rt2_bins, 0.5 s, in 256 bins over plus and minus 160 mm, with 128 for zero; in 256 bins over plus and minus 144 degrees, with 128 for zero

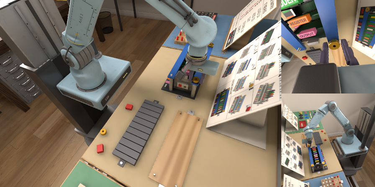R 561 86 112, 0 0 -100, 100 -4 0, 31. Base. Camera 632 -383 567, -37 53 -76, 88 46 -11

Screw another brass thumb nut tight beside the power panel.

0 133 118 128 128 128 179 144 128 128 128
